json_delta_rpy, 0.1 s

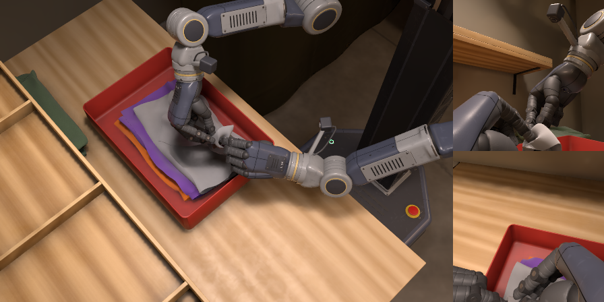R 452 -179 140, -22 54 -81, 96 -3 -27, 0, tips 14 39 125, 24 47 125, 6 49 127, -10 43 56, -22 42 51. L 425 -147 130, 21 -90 -38, -68 14 -72, 4, tips 15 -33 124, 16 -61 125, 6 -44 74, -10 -40 66, -21 -39 60. Base. Camera 759 272 1079, -29 -37 -88, -74 67 -4

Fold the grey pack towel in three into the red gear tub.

{"left": {"position": {"x": 0.9, "y": -0.6, "z": 1.2}, "grip": 0.00, "thumb": {"thumb_x": 0.0, "thumb_y": -1.2, "thumb_z": 0.0}, "index": {"index_x": 0.5, "index_y": 1.1, "index_z": 0.0}}}
